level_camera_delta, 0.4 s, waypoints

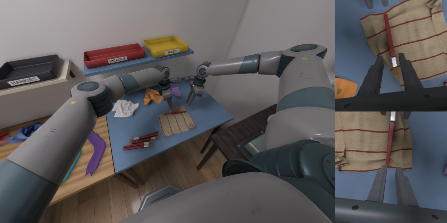R 146 565 561, -22 98 -3, -13 0 99, 19. L 22 564 536, 21 98 2, 12 0 -99, 34. Base. Head -23 49. Camera 652, 0 76 65, 100 0 0

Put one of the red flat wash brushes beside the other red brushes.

R487550489502497485500 L516549502501497496495 B500500500
